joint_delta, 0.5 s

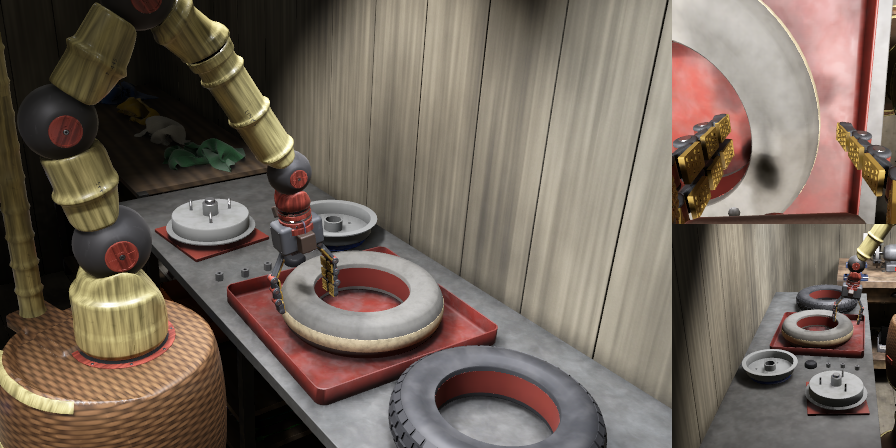R joints 22 -15 41 122 0 24 89, 373 -136 97, 12 -5 -99, -93 35 -13, 102. Torso joints 250. Base. Camera -600 -960 849, 72 55 -42, 62 -78 3

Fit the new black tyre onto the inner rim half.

R627517479471512541456499
